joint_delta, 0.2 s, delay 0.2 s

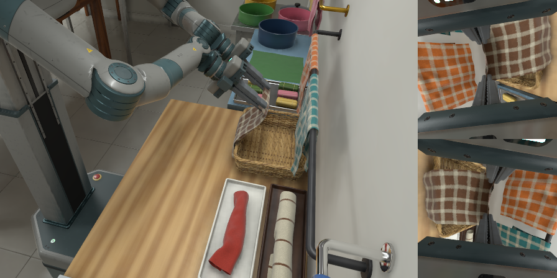R joints 62 13 -93 92 7 -76 1, 738 35 1035, 81 5 -58, 58 0 81, 2. L joints 38 29 -57 104 2 -68 -28, 738 142 1036, 81 -5 -58, -58 -1 -81, 2. Torso joints 929. Base. Camera 766 -798 1616, -17 73 -67, 97 25 3

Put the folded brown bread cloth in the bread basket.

R488462486336449626522498 L511454498341449633510498 B500500500
